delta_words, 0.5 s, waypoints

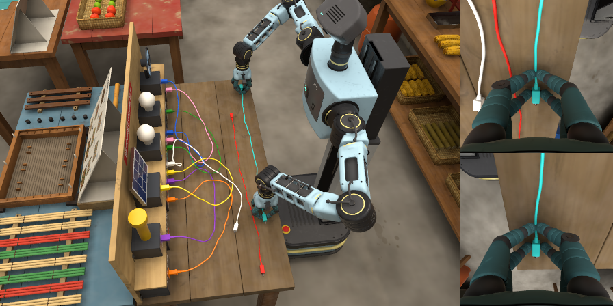R 55 1213 1342, 0 100 0, -99 0 -10, 0, tips 18 -8 132, 19 7 133, -19 14 131, -19 -15 131. L 123 1212 671, 0 100 0, 99 0 13, 0, tips 19 7 133, 19 -9 133, -19 -15 131, -19 14 131. Base. Camera 1229, 0 79 62, 100 0 0

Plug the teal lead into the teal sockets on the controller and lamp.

R down 1 tipaway 0t501536473i500452452m500453461r500548461 L left 1 down 2 tipaway 0t500462469i500550450m500549458r500452458 B500500500
